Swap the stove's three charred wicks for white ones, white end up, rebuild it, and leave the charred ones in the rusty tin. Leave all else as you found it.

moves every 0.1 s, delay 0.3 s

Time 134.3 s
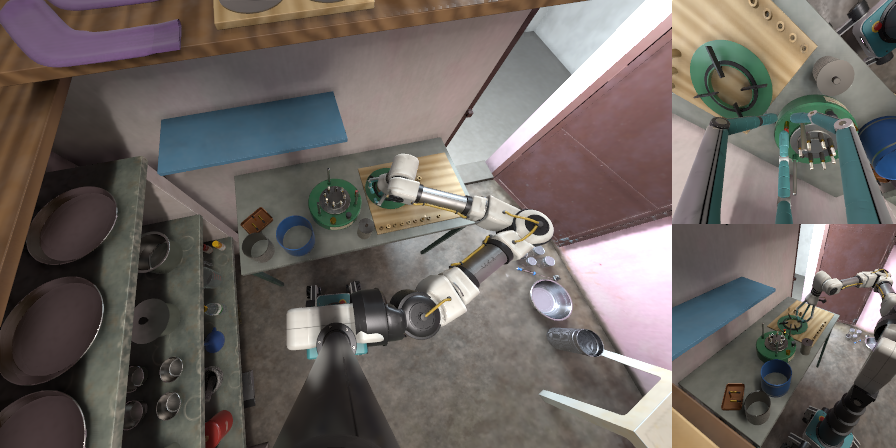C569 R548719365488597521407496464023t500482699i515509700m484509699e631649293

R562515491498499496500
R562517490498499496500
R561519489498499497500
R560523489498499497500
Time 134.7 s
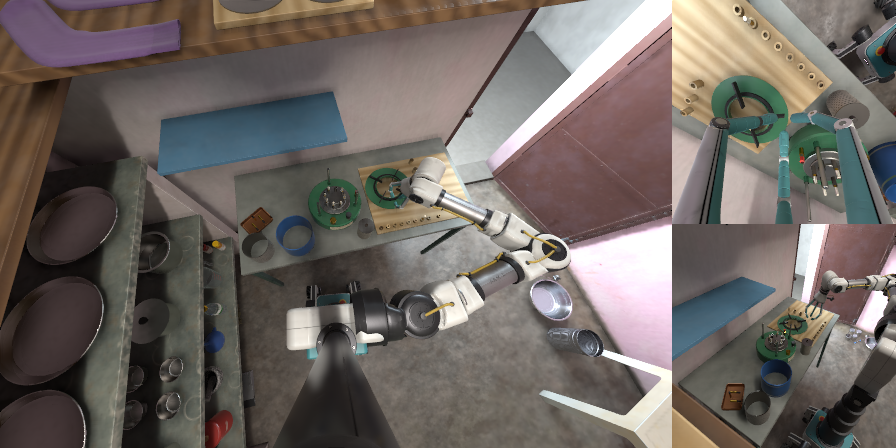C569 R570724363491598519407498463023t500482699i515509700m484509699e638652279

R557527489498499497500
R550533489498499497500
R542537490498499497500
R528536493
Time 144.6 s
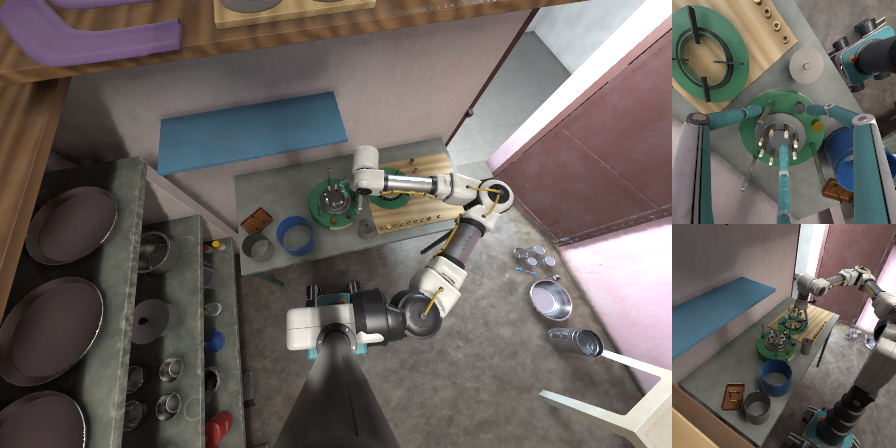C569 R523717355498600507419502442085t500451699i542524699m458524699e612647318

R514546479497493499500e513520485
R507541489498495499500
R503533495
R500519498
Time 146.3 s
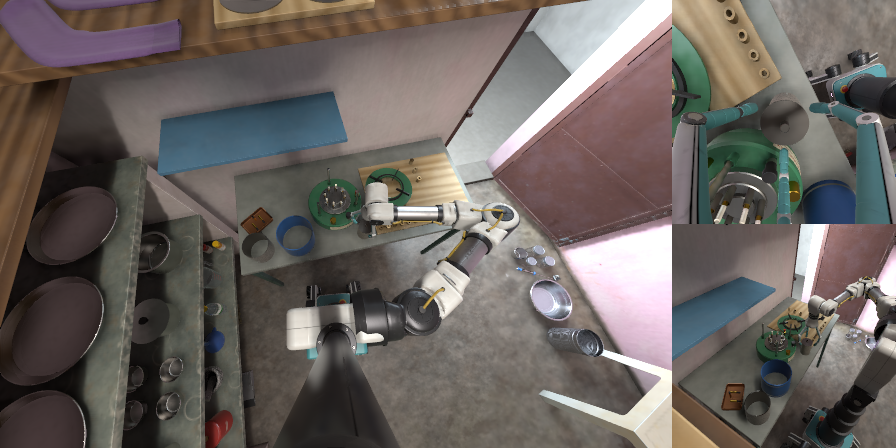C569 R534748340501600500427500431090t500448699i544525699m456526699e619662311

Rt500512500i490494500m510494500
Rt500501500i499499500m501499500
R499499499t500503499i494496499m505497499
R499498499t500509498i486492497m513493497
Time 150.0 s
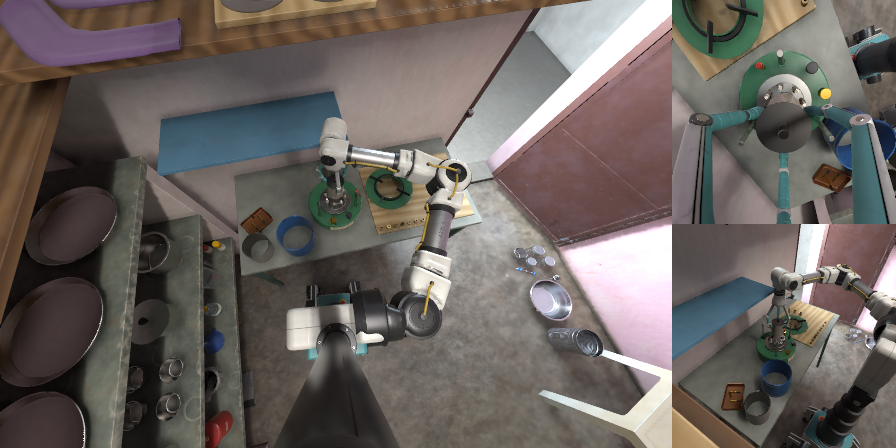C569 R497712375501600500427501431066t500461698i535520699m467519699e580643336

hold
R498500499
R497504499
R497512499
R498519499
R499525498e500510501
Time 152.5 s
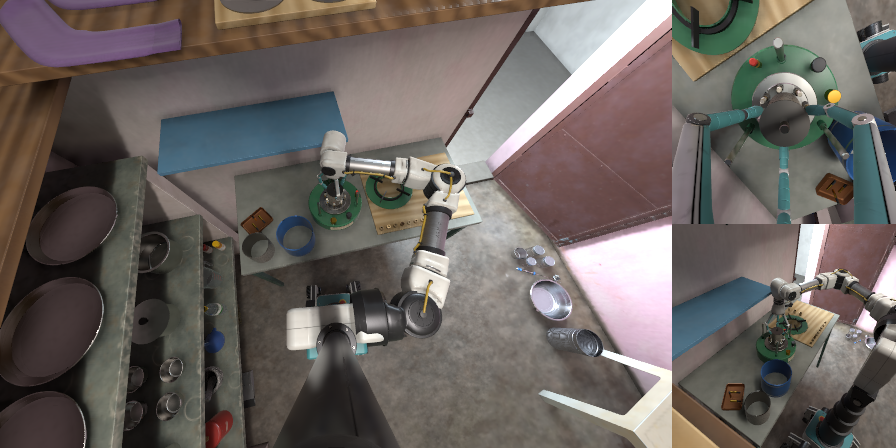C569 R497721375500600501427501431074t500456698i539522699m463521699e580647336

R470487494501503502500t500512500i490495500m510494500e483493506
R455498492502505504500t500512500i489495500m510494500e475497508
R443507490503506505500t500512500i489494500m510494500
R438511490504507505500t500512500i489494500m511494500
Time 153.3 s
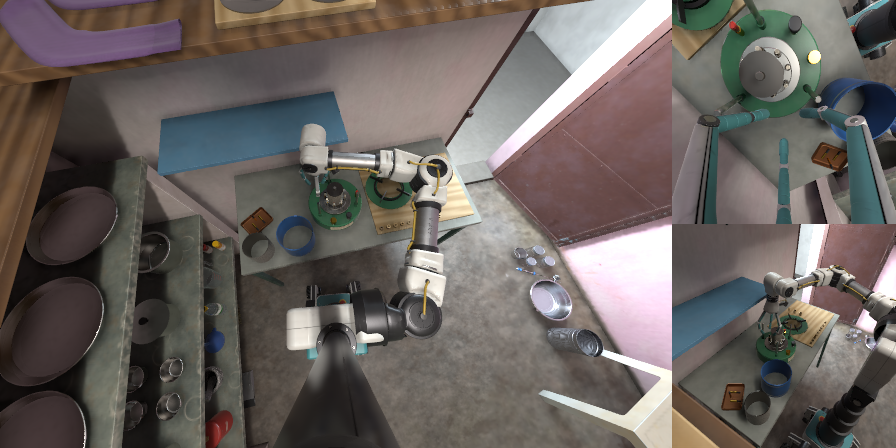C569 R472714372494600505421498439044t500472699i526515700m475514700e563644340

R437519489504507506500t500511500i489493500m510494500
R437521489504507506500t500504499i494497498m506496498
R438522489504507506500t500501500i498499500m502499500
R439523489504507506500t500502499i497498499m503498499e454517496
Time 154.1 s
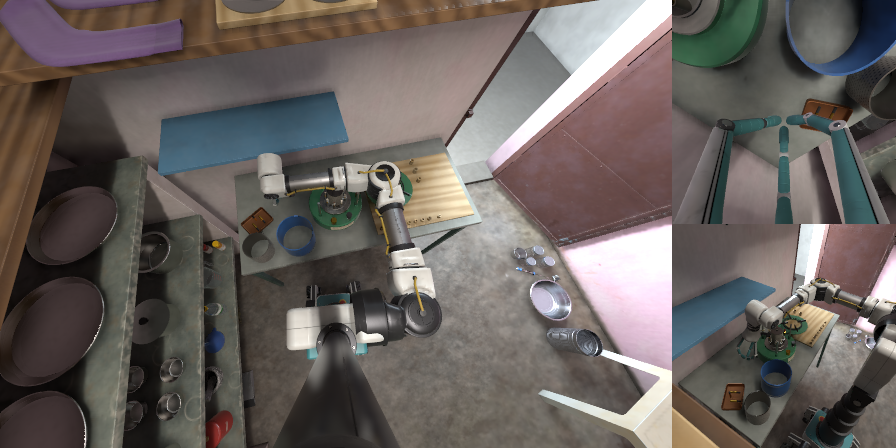C569 R428729365482597515412491454002t500492698i506503698m494503698e531654340

R442532489504507506500i502501501e453523482
R445534489504507506500
R454537491504507506500
R465538493503506506500
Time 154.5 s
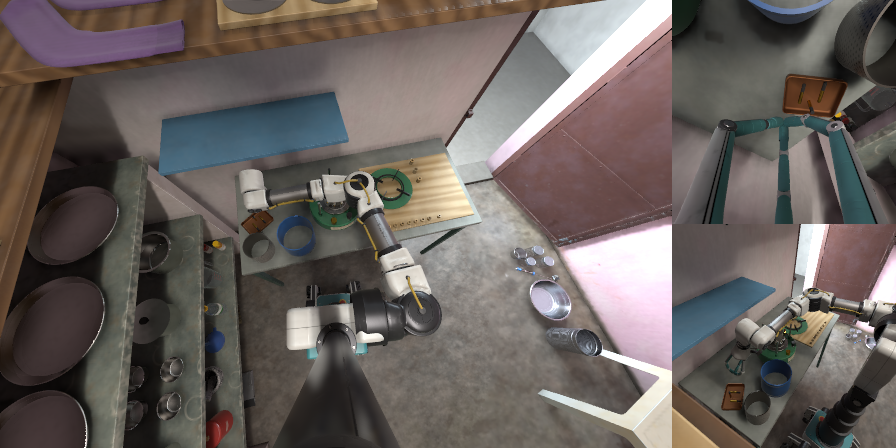C569 R407739361478595520408487462003t500491699i507504699m493504699e514662335

R479536496502504504500
R491531498
R498519499
hold
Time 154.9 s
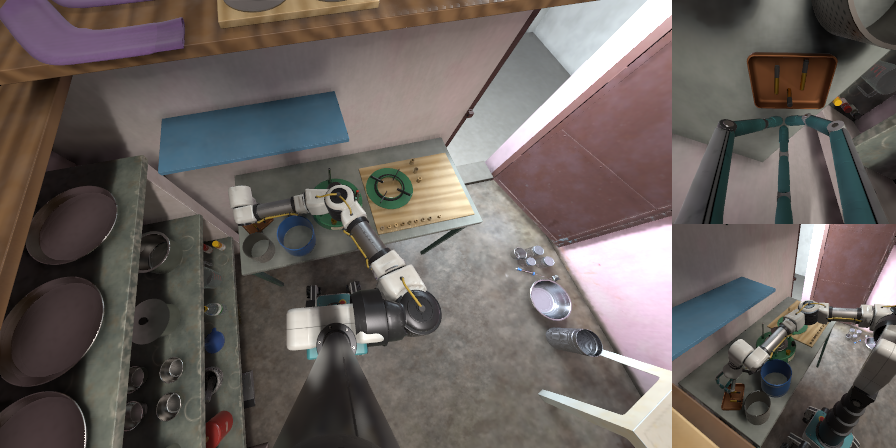C569 R393752359474593525407482468005t500491699i507504699m492504699e503671328

hold
R501499499
hold
hold
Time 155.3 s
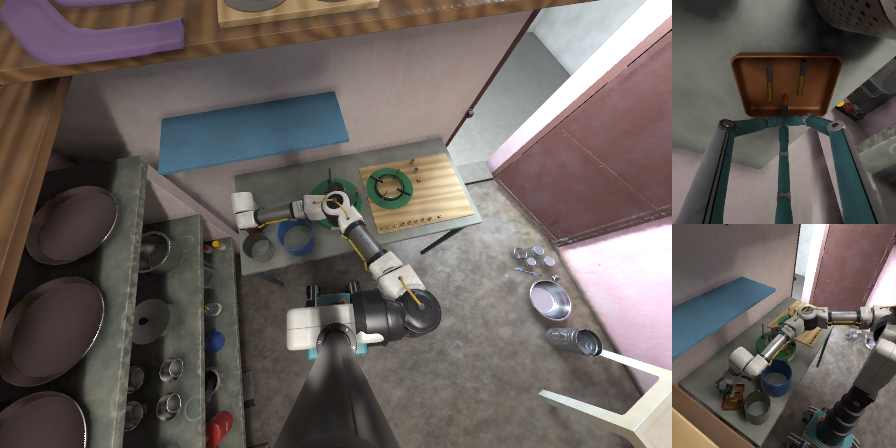C569 R392757359473593526407482469005t500491699i507504699m492504699e502674327

hold
R501499499
R502499499
hold
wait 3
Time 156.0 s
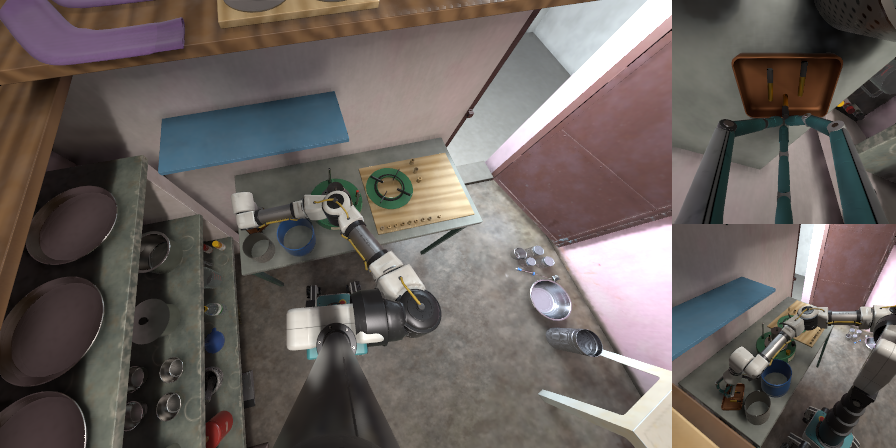C569 R393757359473593526407482469005t500491699i507504699m492504699e502674327

R503499496
R506499492
R507499490
R507499491
R506499492
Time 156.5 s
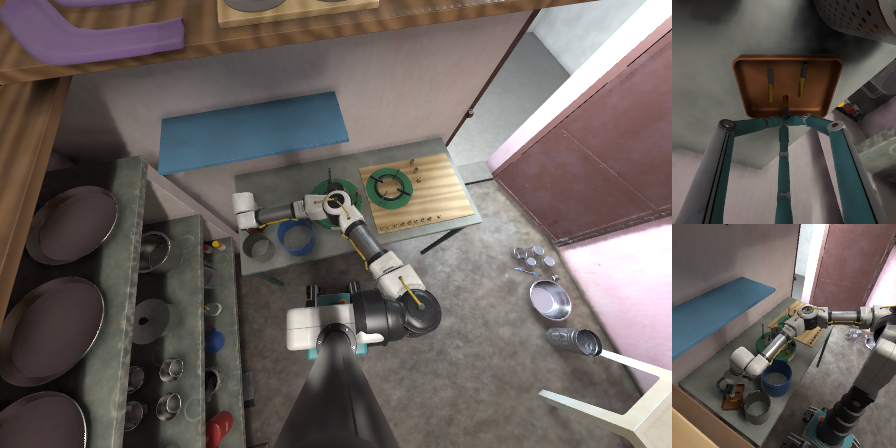C569 R394757358473593526407482469005t500491699i507504699m492504699e503674328

R506499493
R507499493
R507499494
R504499495
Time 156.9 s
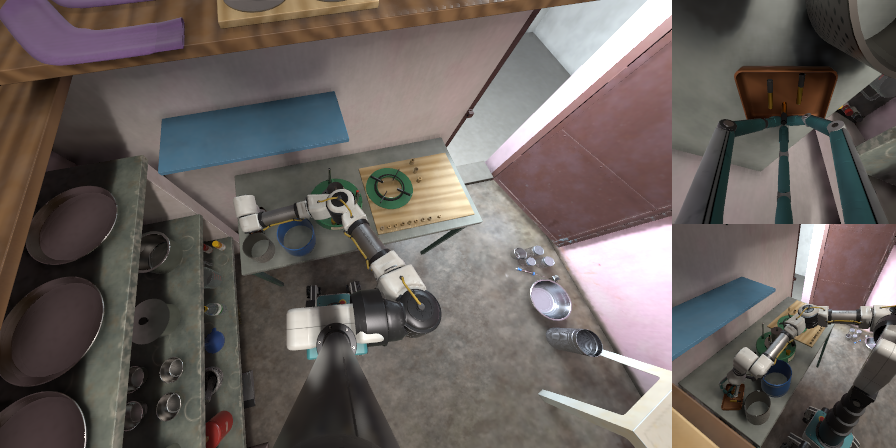C569 R396757355473593526407482469005t500491699i507504699m492504699e506674329

R502499497
hold
hold
hold
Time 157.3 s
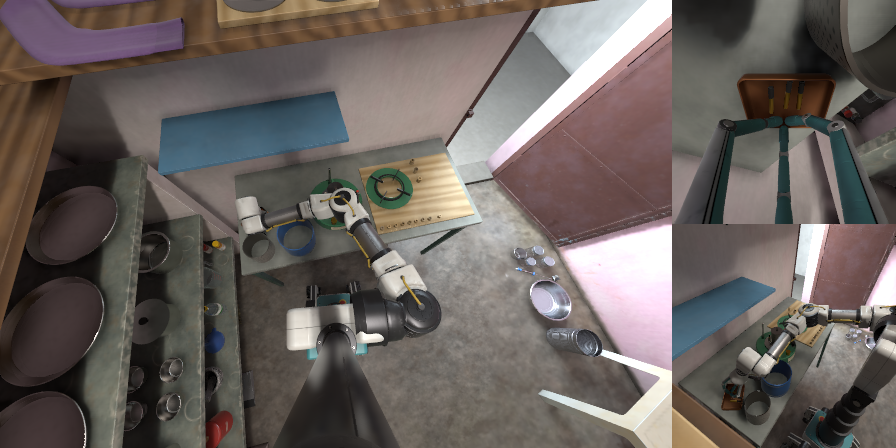C569 R397757354473593526407482469005t500491699i507504699m492504699e508674330

R500488499e500492501
R500476499500499499500e500483503
R500461500499495497500
R501455497497491494500t500497500i503502500m497502500
R504456487495488491500t500491500i508505500m492505500
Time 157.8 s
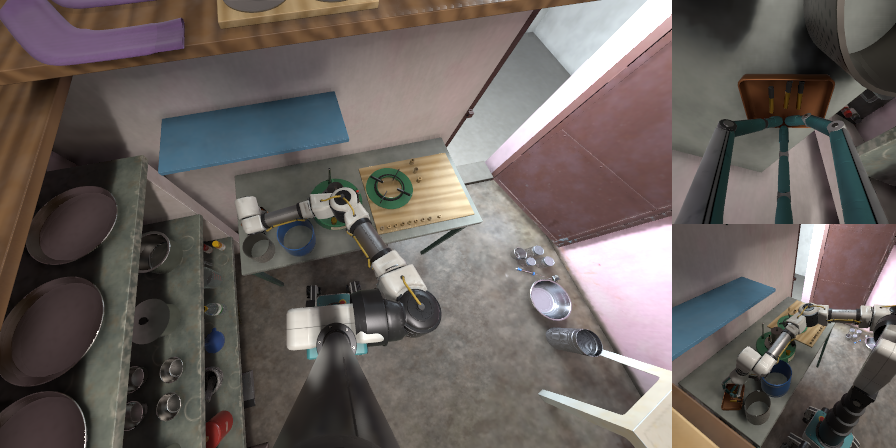C569 R398756354473593526407482469005t500491699i507504699m492504699e508674330

R508462474494487490500t500486500i513507500m488507500
R512472460494487490500t500483500i515509500m486508500
R514481450494486489500t500483500i516509500m485509500e496483499
R515489444493485489500t500483500i515509500m485509500e494488498
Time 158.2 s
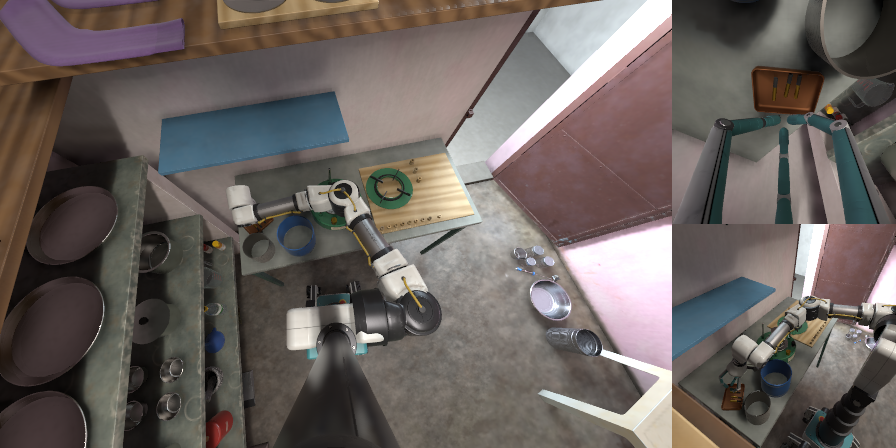C569 R399740350479596518410488458022t500482699i515509699m485509699e506662332

R515495442493485488500t500483500i515509500m484509500e492492496
R514501444493485489500t500483500i515509500m484509500e490498495
R513505449494487490500t500483500i516509500m484509500e489501494
R509509461495489492500t500483500i516509500m485509500
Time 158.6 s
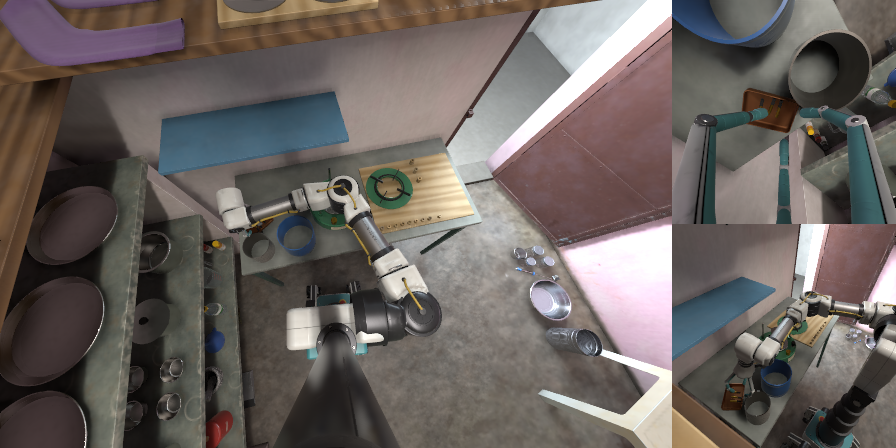C569 R405735331489599508418496443066t500460699i534520699m466520699e505657331

R506512473496492494500t500483500i516509500m485509500
R503509487t500484500i514508500m486508500
R501505494
Rm495503500
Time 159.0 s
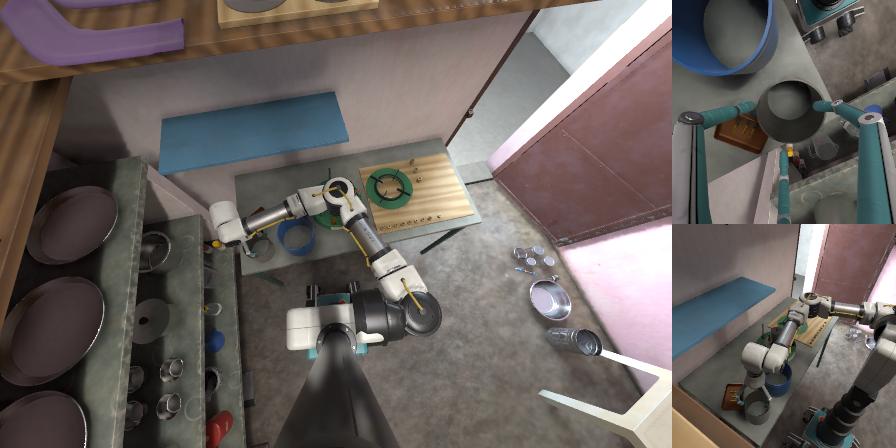C569 R410738316499600501427500432112t500437699i554531700m446531700e501658330

Ri502501500
hold
hold
hold
R500506499
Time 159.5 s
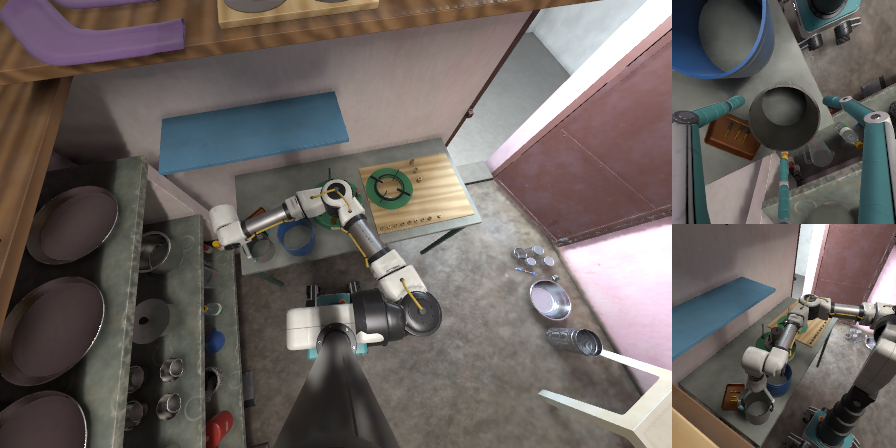C569 R410740315500600500428500431133t500427699i563537700m437537700e501659329

R500512499
R500516499
R500514499t500503500i499499500m502499500
R500510499t500509500i494496500m507496500
R500506499t500512500i491494500m510494500
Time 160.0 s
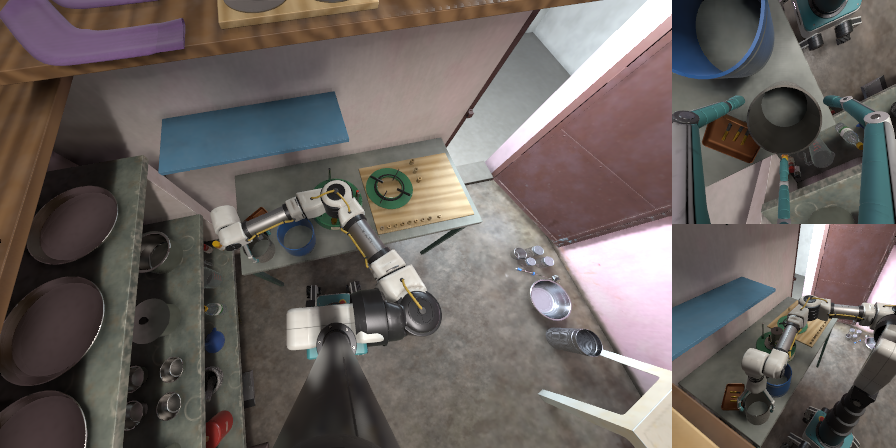C569 R410743315500600500427500431133t500427699i563537700m437537700e501660329

Rt500512500i490495500m510494500
Rt500501500i491495500m500500499
Rt500507500m509495500
R500498499t500516500i482490500m520488500
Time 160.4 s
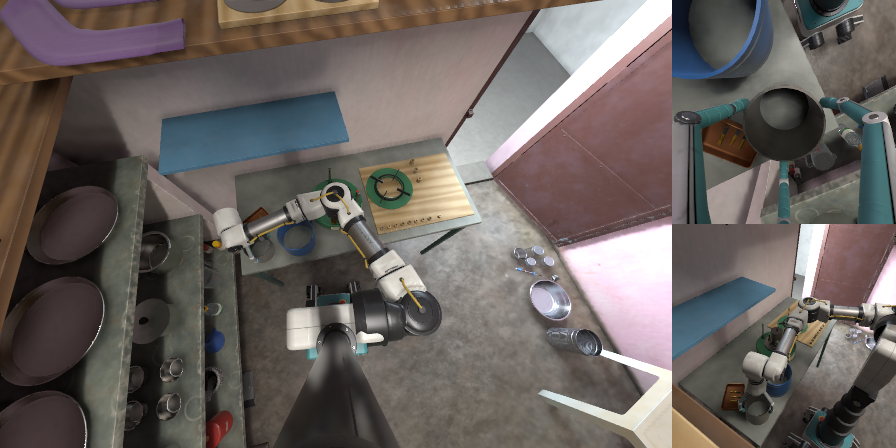C569 R410746315500600500428500431116t500436699i556533700m443533699e500663328

R500492499t500523499i475485499m529484499
R500484499m528484499
R500476499i474485499m527483499
R500472499t500520500
R500473499
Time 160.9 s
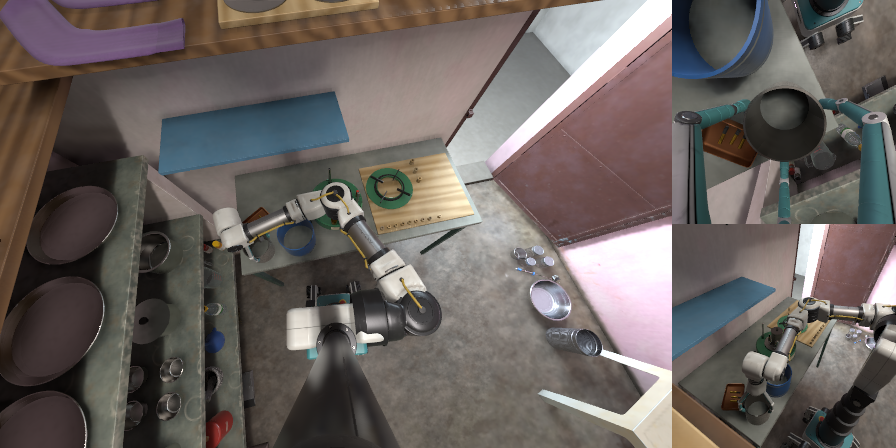C569 R410744315500600500427500431114t500438699i556532699m445533699e501662329

R501478499
R500486499
R500493499
R500497499500500499500
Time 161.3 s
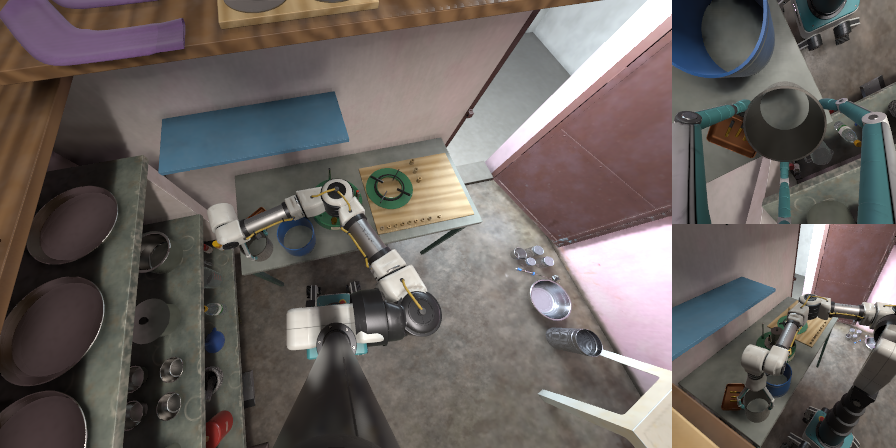C569 R410736315500600500428500431114t500438699i555532700m445533699e501658329

hold
hold
R500487499e500491500
R501475499e502484501
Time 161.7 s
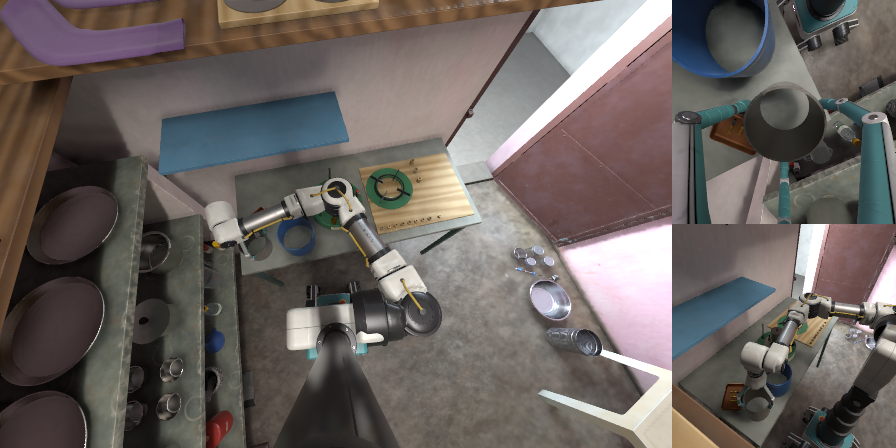C569 R410734315500600500428500431114t500438699i555532700m445533699e501657329

R505459501
R511450505
R521447513
R531450520
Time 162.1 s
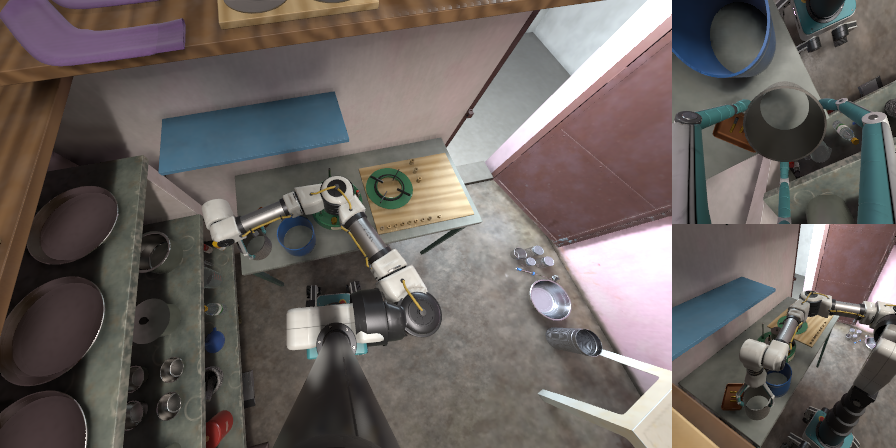C569 R411727315501600500428501431114t500438699i555532700m445533699e501652329

R540457526
R545463529
R548468531
R550472532e549486513
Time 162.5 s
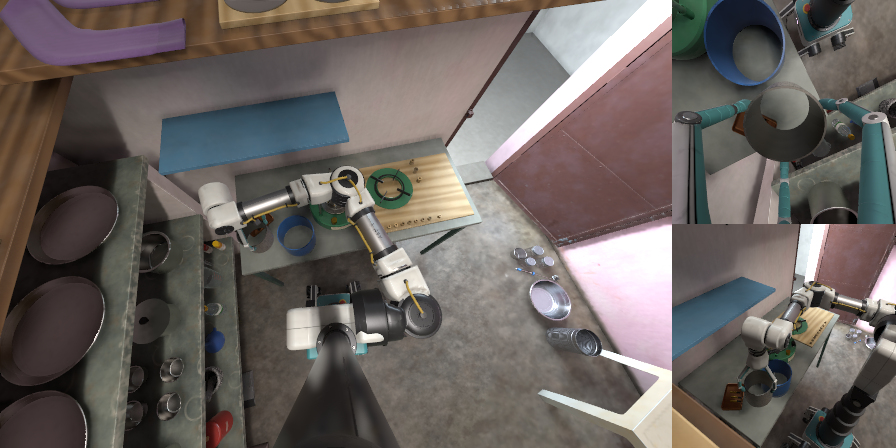C569 R420710322500600500427500431114t500438699i555532700m445533699e511644334

R551476532
R552479533
R552481533
R552482534
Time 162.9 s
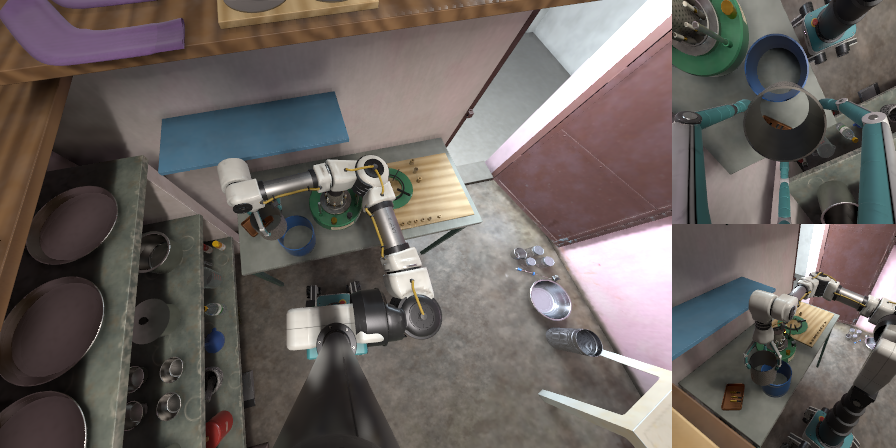C569 R437699333500600500427500431114t500438699i555532700m445533699e528639338

R552485534e549488501
R552486534e551481497
R552487534e549482495
R552490534
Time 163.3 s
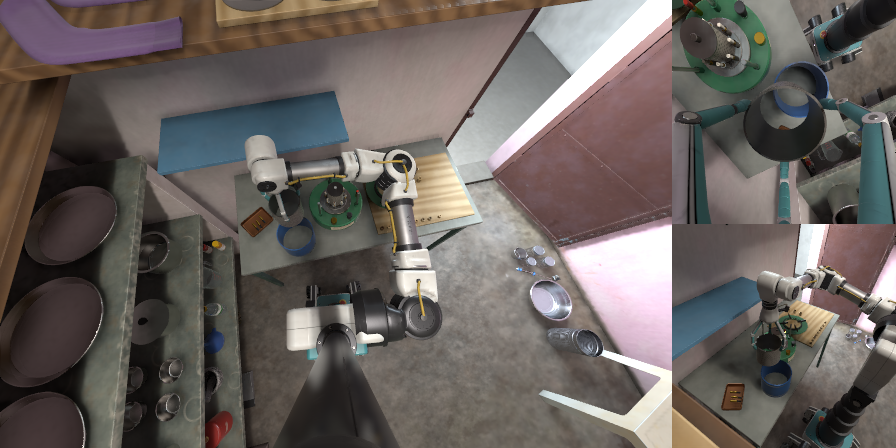C569 R455693345500600500428500431114t500438699i555532700m445533699e545637340

R552491534m526482499
R553493535
R553495535
R552497534
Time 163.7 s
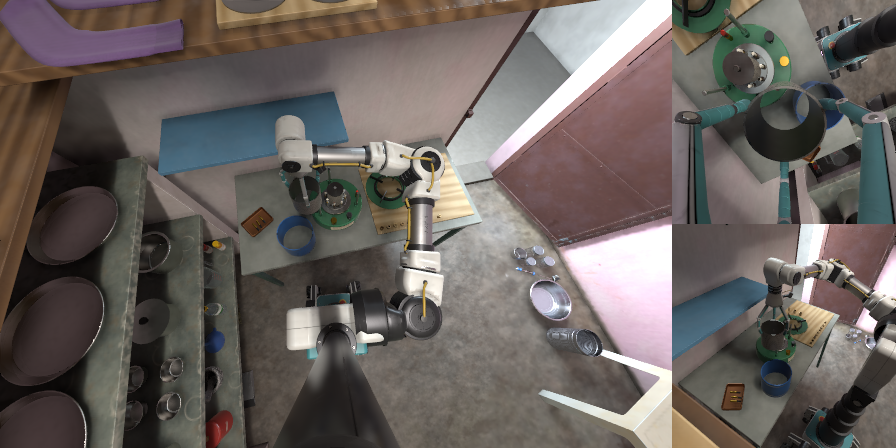C569 R473691358500600500428500431114t500438699i555532700m445533699e562634339

R545501530e532505492
R537504524
R523511514
R510516506
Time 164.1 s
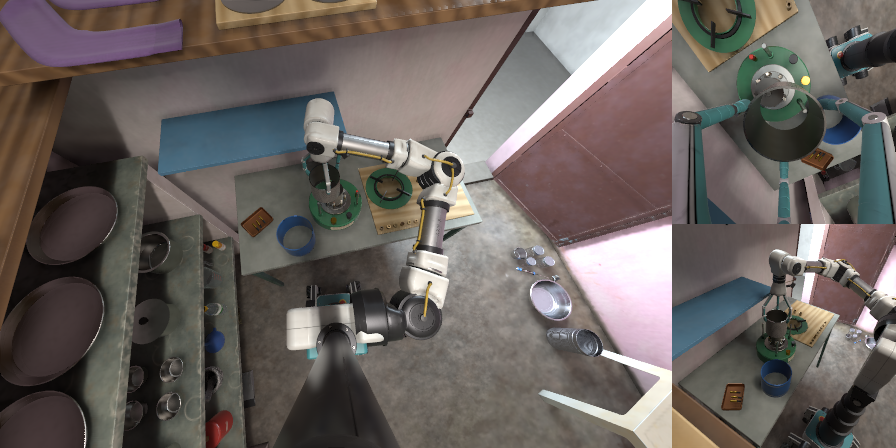C569 R492690371500600500428500431114t500438699i555532700m444532699e574636337

R502514501
hold
hold
hold
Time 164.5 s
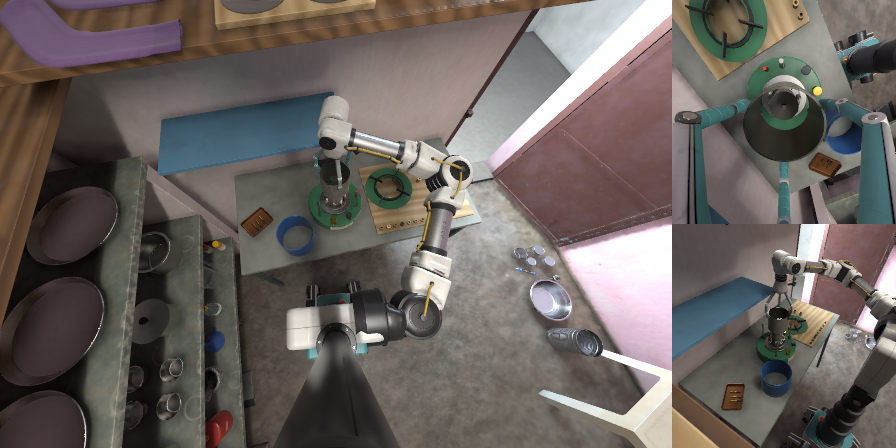C569 R498694375500600500428500431114t500438699i555532700m444532699e578638336

hold
hold
hold
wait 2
R498498498
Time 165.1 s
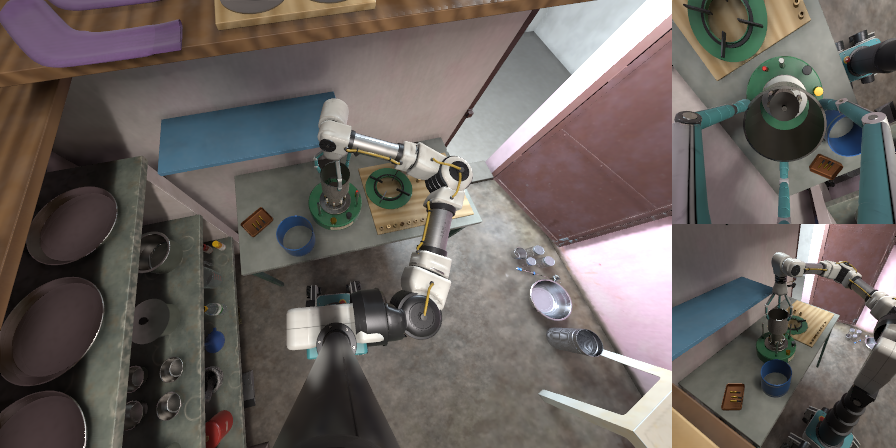C569 R498695375501600500428501431114t500438699i555532700m444532699e578639336

R497498498
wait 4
R499510499
R499522499i475484499m527483499
R500537499
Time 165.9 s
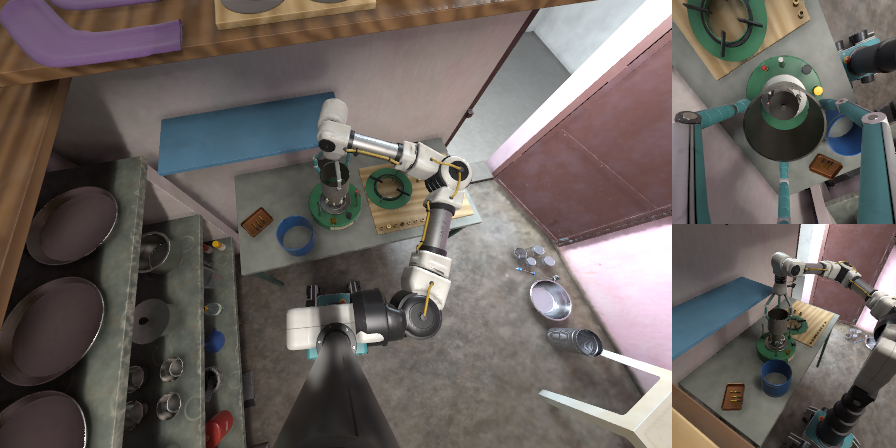C569 R497695375501600500428501431114t500438699i555532700m444532699e578639336

R500545500
R500548500e506525500
R500546499e504521500
R499537499
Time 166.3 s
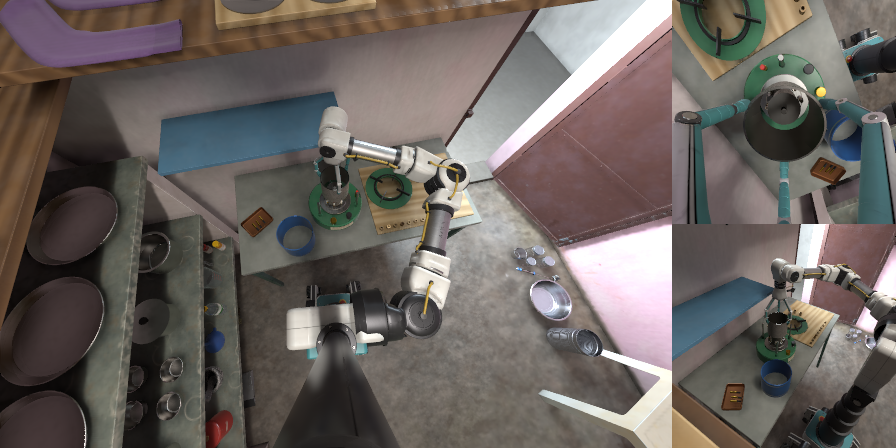C569 R497706375501600500427501431114t500438699i555532700m445532699e579645337

R499527499
R499520499
R499515499
R499509499
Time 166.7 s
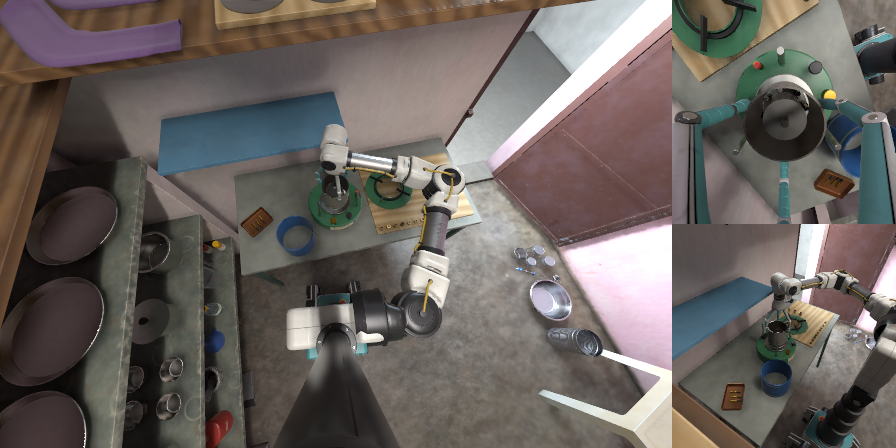C569 R497721375501600500428501431114t500438699i555532700m445532699e580652337

hold
R499500499
hold
hold
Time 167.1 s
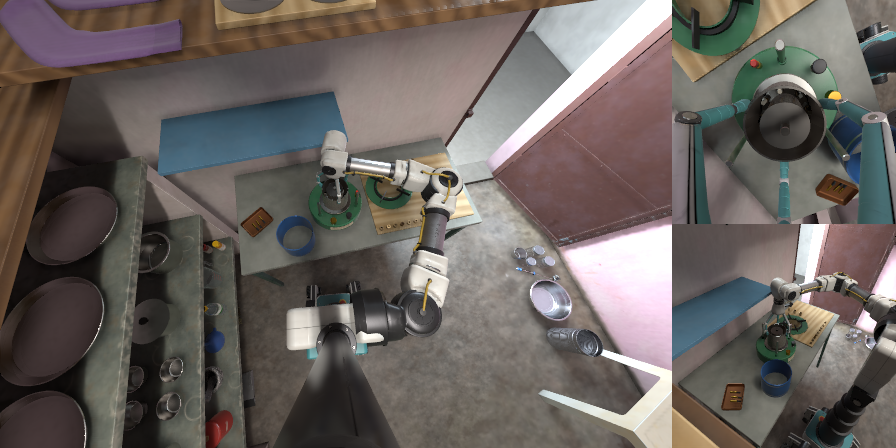C569 R497725376501600500428500431114t500438699i555532700m445532699e580654337

hold
Rt500515500i481488500m520487500
R499498499t500505500i494496500m507496500
Rt500499500i501500500m499500500
R499496499t500499500i501501500m499501500
R499487499t500498500i501501500m498501500
R499478497t500498500i502501500m498501500
R496475490t500493500i505503500m496502500
R492478480t500491500i507504500m493503500
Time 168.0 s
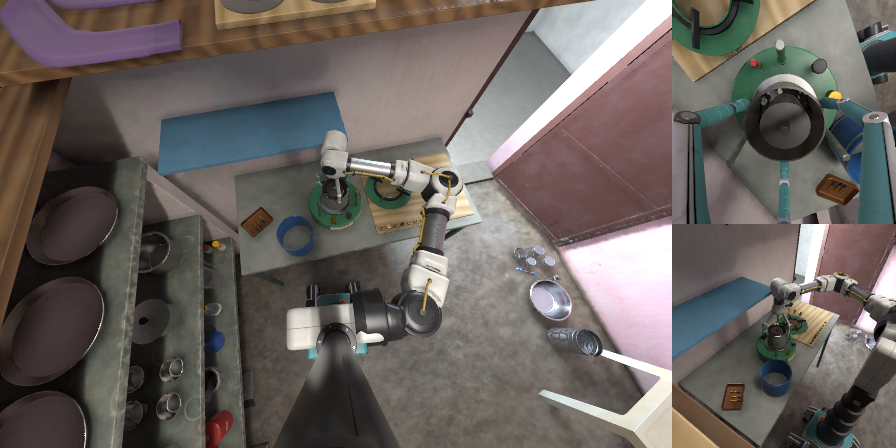C569 R497724376501600500428500431118t500436699i558533699m443534699e580654337

R484484466i505503500m495502500
R476489454t500499500i500500499m499500500
R469494446t500496500i503502500m496502500e491494503
R465497444t500490500i508505500m492505500
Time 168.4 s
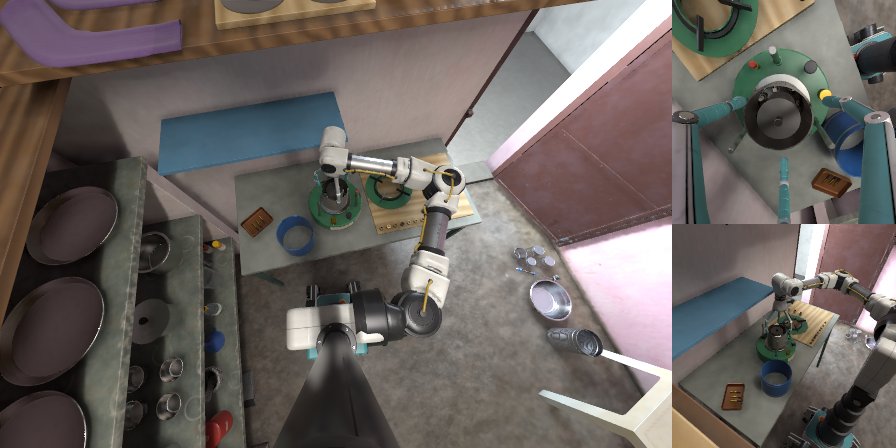C569 R495716370500600500427501431134t500427699i564537700m437537699e580650337

R462500445t500485500i513508500m487508500
R459503447t500483500i514508500m486508500
R455507451t500487500i512507500m488507500
R452510455
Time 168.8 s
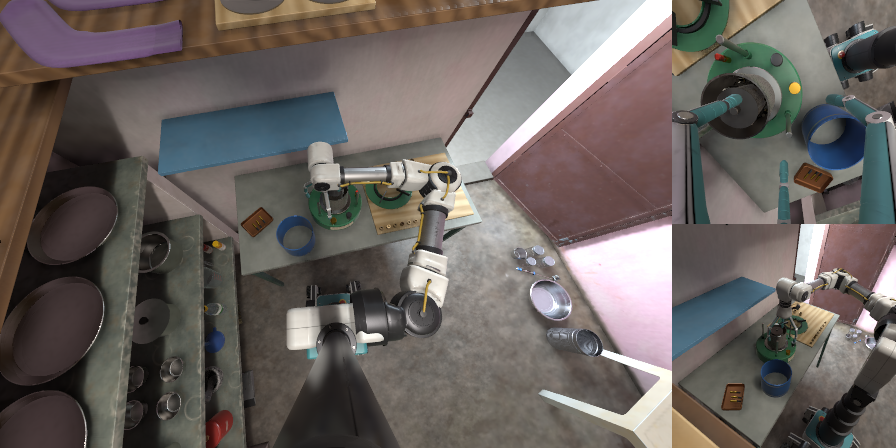C569 R484716351501600501427501431152t500417699i571541700m429541699e574649339

R449515461
R448520467
R452528477e455515503
R458534486e462518501
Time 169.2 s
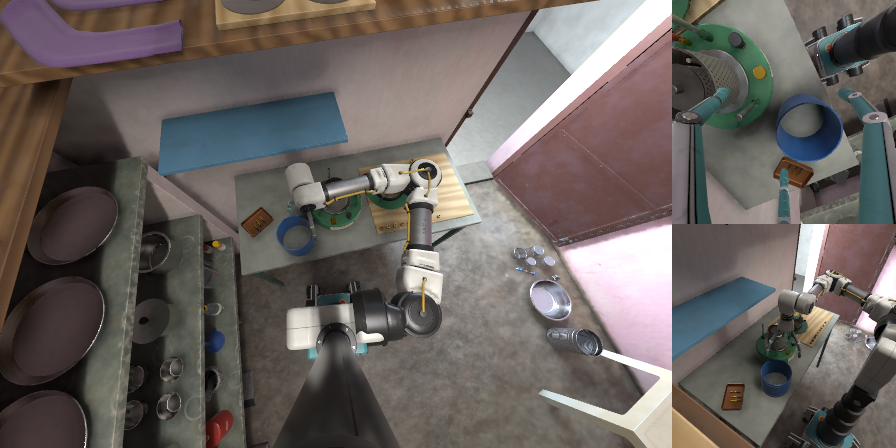C569 R470718337501600501427501431175t500404699i583548699m417548699e563649341

R473536493e478519500
R486531497
R496519499
hold
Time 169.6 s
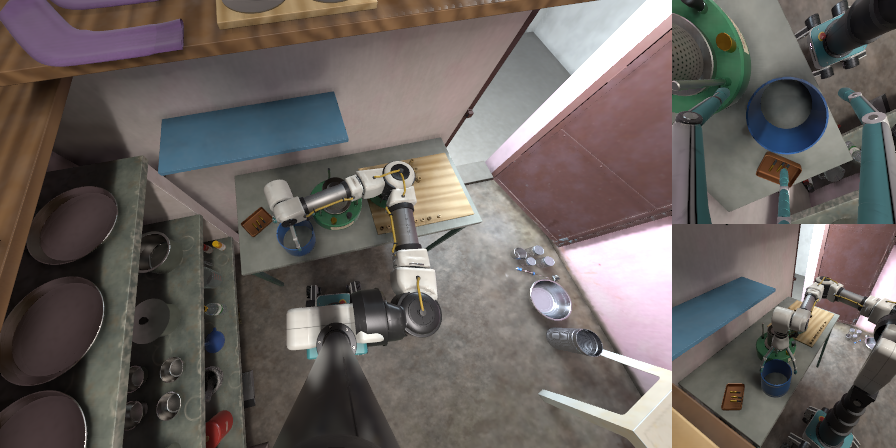C569 R455728329501600500427501431175t500404699i583549699m417548699e546654342

R500501499
hold
hold
R499506499
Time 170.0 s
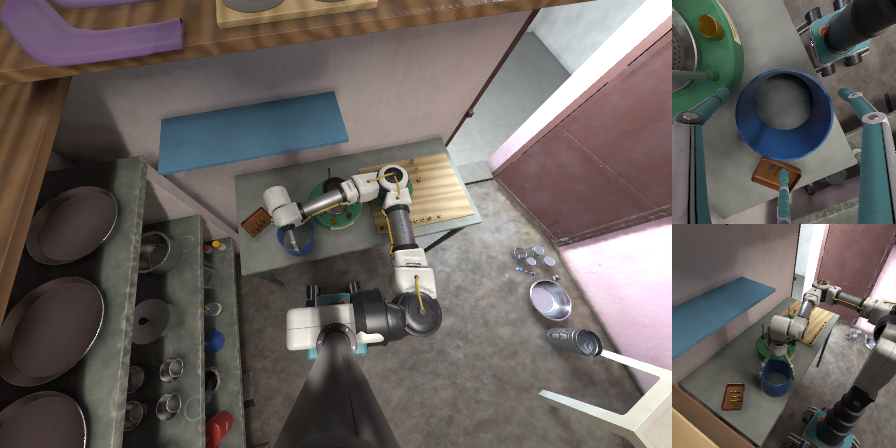C569 R453735329501600500427501431175t500404699i583548699m417548699e543658342

R499513499
R499517499
R500516499t500504500i498498500m503498500
R500511499t500509500i493496500m507496500
Rt500513500i490494500m510494500
